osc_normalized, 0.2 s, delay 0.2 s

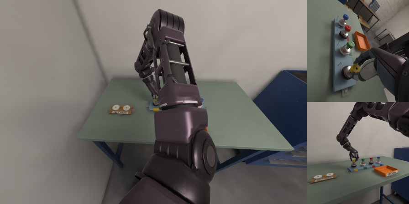R 291 -480 936, 0 0 -100, -97 23 0, 22, tips 13 20 105, 20 54 106, 6 56 106, -9 34 56, -18 33 50. Base. Head -61 46. Camera 89 -74 1369, 33 -61 -72, -88 -48 0

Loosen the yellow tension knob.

[0.001, 0.001, 0.000, 0.002, 0.001, 0.236, 0.89, 0.001, 0.007, -0.007, -0.002, -0.016, -0.003, 0.002, -0.014, -0.002, 0.000, 0.000, -0.008, 0.000, 0.000, 0.000, 0.000, 0.000, 0.000, 0.000, 0.000]
